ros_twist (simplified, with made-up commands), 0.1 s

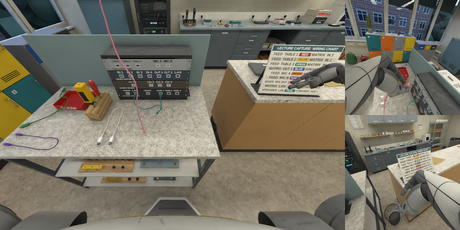R 519 -472 1162, 45 45 -77, 71 -70 0, 14, tips 15 29 134, 16 73 135, 7 47 80, -11 43 71. L 528 159 1423, 67 0 -75, 1 -100 0, 1, tips 16 -37 135, 17 -59 136, 7 -49 68, -11 -47 60. Base. Head 0 48. Camera 132 -2 1411, 67 0 -74, 0 -100 0

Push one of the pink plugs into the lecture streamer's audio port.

right_twist: {linear: {x: 0.000, y: 0.000, z: 0.000}, angular: {x: 0.00, y: 0.00, z: 0.00}}
right_gripper: {position: 0.014}
right_thumb: {thumb_x: 0.000, thumb_y: 0.000, thumb_z: 0.000}
right_index: {index_x: 0.000, index_y: 0.000, index_z: 0.000}
right_middle: {middle_x: 0.000, middle_y: 0.000, middle_z: 0.000}
right_ring: {ring_x: 0.000, ring_y: 0.000, ring_z: 0.000}
left_twist: {linear: {x: 0.000, y: 0.000, z: 0.000}, angular: {x: 0.00, y: 0.00, z: 0.00}}
left_gripper: {position: 0.000}
left_thumb: {thumb_x: 0.000, thumb_y: 0.000, thumb_z: 0.000}
left_index: {index_x: 0.000, index_y: 0.000, index_z: 0.000}
left_middle: {middle_x: 0.000, middle_y: 0.000, middle_z: 0.000}
left_ring: {ring_x: 0.000, ring_y: 0.000, ring_z: 0.000}
cmd_vel: {linear: {x: 0.000, y: 0.000}, angular: {z: 0.00}}
head: {pan: 0.00, tilt: 0.00}
